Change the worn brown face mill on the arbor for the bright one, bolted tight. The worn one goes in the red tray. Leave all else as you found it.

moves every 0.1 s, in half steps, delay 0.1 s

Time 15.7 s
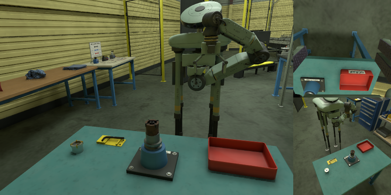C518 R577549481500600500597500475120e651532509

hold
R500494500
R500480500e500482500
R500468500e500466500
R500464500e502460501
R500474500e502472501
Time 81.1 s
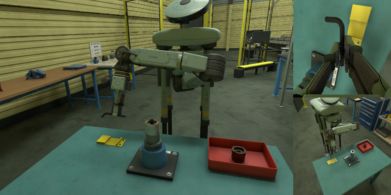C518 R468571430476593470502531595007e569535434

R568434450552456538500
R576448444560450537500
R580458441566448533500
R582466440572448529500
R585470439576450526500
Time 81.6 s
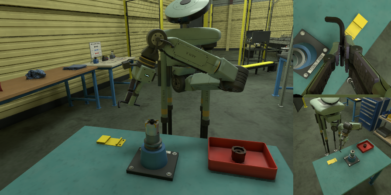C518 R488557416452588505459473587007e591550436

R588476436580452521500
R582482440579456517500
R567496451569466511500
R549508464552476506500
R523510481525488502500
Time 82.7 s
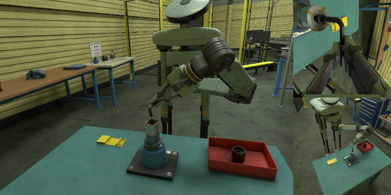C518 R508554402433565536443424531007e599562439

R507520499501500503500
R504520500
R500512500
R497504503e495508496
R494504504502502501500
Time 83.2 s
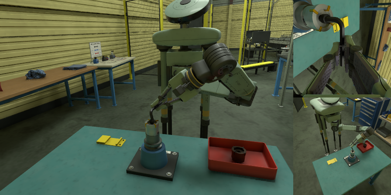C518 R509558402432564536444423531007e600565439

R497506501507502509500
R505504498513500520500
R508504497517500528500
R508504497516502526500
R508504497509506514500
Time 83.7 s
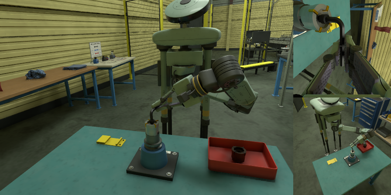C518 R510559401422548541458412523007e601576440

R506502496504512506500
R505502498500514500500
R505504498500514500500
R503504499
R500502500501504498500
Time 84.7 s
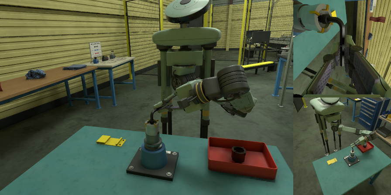C518 R511560400426545550463411526011e597576438

hold
R501498498
R515490489501500498500
R527480481498500495500
R525476482488500482500
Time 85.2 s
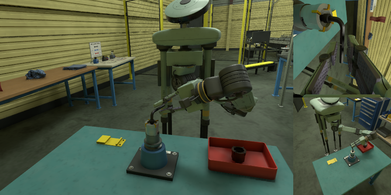C518 R514558398427547550462411526018e597573437

R512476492477500467500e499410502
R503476499468500455500e497376507
R499476502463500446500e491358518
R493478506461500446500e482368523
R485482511461500446500
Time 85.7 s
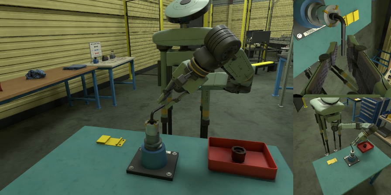C518 R515552397453582532432443546018e594543440

R471486519463500446500
R457490528461500446500e444418512
R438510536464500449500e436438504
R430532539471500458500
R448554527482500475500
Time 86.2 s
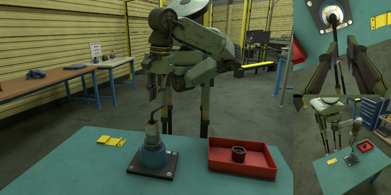C518 R502553405496600504418495556018e580524442

R477560510493500491500
R496542499
R498516499
hold
R500500500
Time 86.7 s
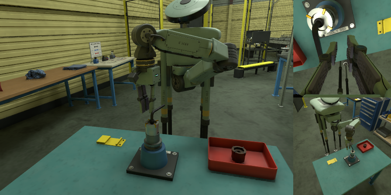C518 R499561406500600500417500557018e578526441

hold
hold
hold
R501500498
hold
hold
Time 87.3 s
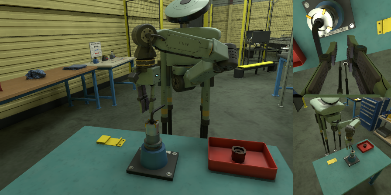C518 R499561406500600501417500556018e579526441

hold
R528500500498500499482
R557500493
R577500469
R573500441
R548502414
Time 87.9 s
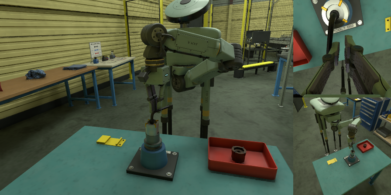C518 R511561401500600500417500556001e587528443

R514502400
R472502405
R435502420
R405500453
R393500492
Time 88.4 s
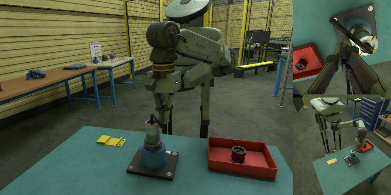C518 R508562379500600501417499556000e568530436

R402498534
R420498569
R458500593
R498500601
R541500592
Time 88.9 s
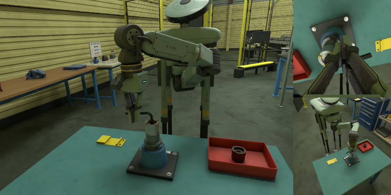C518 R489562393501600499418501557000e566527437

R573498570
R595500536
R603500496
R590500454
R568500422
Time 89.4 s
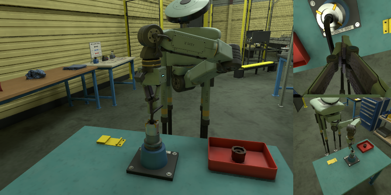C518 R510562403500600499418501557000e587528443

R528502403
R488502400
R447502412
R418502437
R400500479
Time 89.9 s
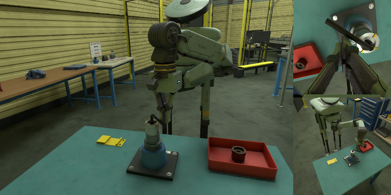C518 R509562380500600501417499556000e570530436

R396500517
R412500557
R442500585e506498502
R486498600e546494508
R525498598
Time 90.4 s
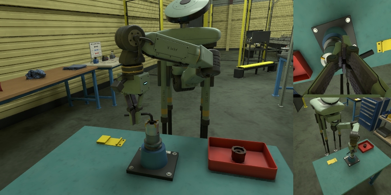C518 R489562391501600500418501557000e564529435

R565498580
R591500554
R600500508
R599500469
R577500432
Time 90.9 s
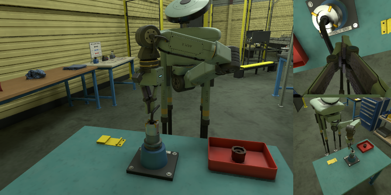C518 R507562404500600499418501557000e586530442

R545502408
R502502399
R463502405
R428500432
R403500461
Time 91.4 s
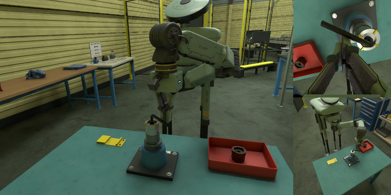C518 R511562381500600501417499556000e572532436

R395500503
R406500542
R435500577
R466500596
R512500600
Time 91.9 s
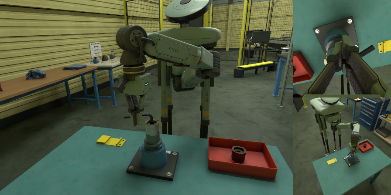C518 R489562389501600500418501557000e563530435

R549498588
R583498561e599506522
R599500527
R598502481
R587500444
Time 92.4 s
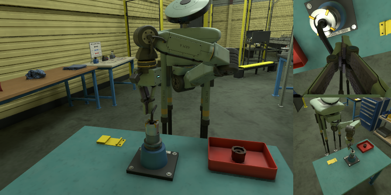C518 R506563405500600499418501557000e585531441

R558500414
R521502400
R477502402
R440502420
R410500451
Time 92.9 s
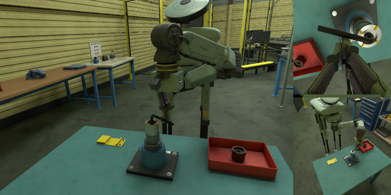C518 R512563383500600501417499556000e574533436

R398500487
R402500530
R418498564
R455500592
R494498601
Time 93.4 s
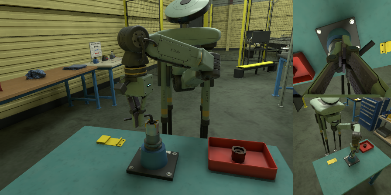C518 R489563387501600500418501557000e562532434

R538500593
R572500574
R595500538
R601500500e584518521
R593500457
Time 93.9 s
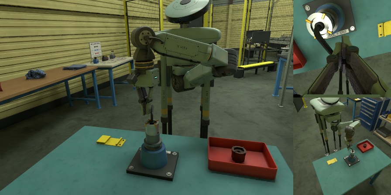C518 R504563405500600499418501557000e584532440

R571500425
R532500405
R493502398
R450502411
R421502438
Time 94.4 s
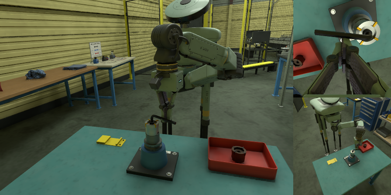C518 R514563384500600501417499556000e576534436

R400500475
R397500508
R415500535
R445500545
R471498534
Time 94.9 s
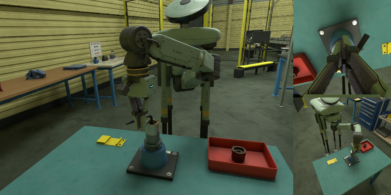C518 R491563383501600500417500556000e559533433

R490498513
hold
hold
R491500518
R482500538
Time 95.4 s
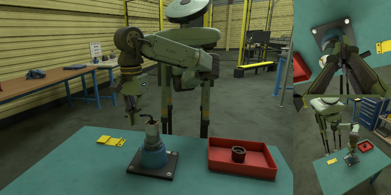C518 R489563386500600500417500556000e559533433

R482500555
R493500560
R508500561
R525500562
R540500555
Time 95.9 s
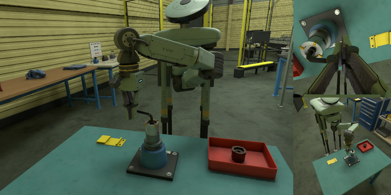C518 R487563400500600499417501556000e567531435

R552500547
R558498534e558510510
R562498527
R561498516
R563500508
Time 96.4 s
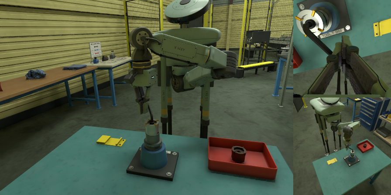C518 R498563409499600498418500557000e580533438

R562500501
R560500496
R557500493
R556500490
hold
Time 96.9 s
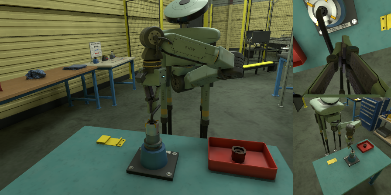C518 R505563409498600499419499558000e587534440

hold
hold
R514502493502492494519
R490500492502488494500
R467490491500486496500
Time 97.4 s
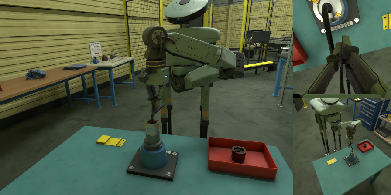C518 R506563408499600500417499555000e585533440

R454476490500488500500
R480454485505492509500
R522438478510496519500
R557452467517500533500
R566482464526502543500e571548507
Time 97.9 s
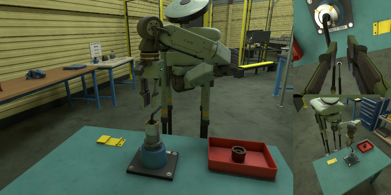C518 R504552404491599505413490548019e584532439

R558504467531500551500e576560509
R539512479530500553500e564568506
R522516487530500553500e557570508
R513518490530500553500e544576503
R509520495530500553500e538592502
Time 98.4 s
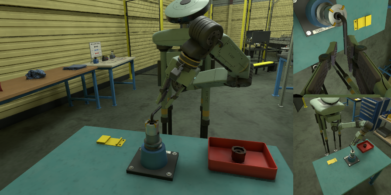C518 R515554398448580529430440540019e600549441

R506520496529500551500
R503516497526500543500
R501510496519500533500
R501506498510500517500
R500502500504500506500
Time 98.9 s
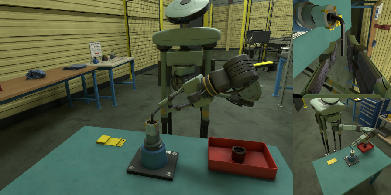C518 R516558397423547543459412523019e604569442

R499500502
hold
hold
hold
R498502506495492502500
R496504511492484503500
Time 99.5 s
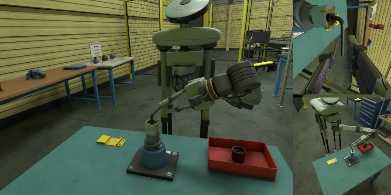C518 R516558397422546543460411523019e605570442

R485510516494484504500
R474516517497490503500
R469518513
R477514510
R486508507
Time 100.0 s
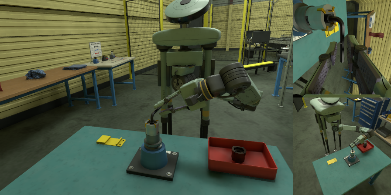C518 R511561401418546533459411523019e609574446

hold
R500500500
hold
R500500500500500500481
hold
hold
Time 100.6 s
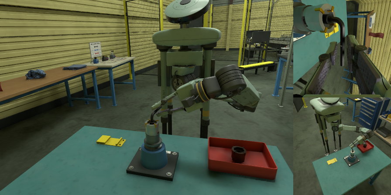C518 R510562402418546533460411523014e609574446

hold
hold
hold
R500498500
R500488500
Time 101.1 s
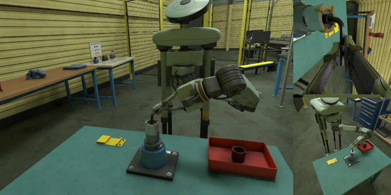C518 R510562402418546533460411523007e609574446

R497478501496502499500
R485472511482504497500
R470480522464508492500
R445498540441518485500
R425516554421528477500
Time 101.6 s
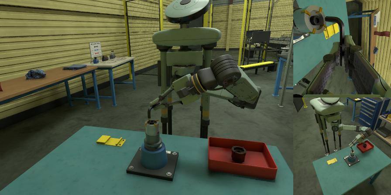C518 R505557405421555528457419539007e607567444

R411532561411536471500
R413538560412540467500
R416542559418544463500
R419544558422548458500
R419550558428550454500
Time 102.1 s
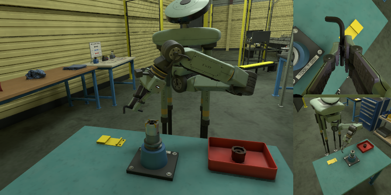C518 R483566420449586497468485593007e594546439

R425556554435546452500e385428475
R430568550443544453500e369462471
R436578546453540455500e364496469
R446588537464532462500e378508477
R458594529473524470500e399508488
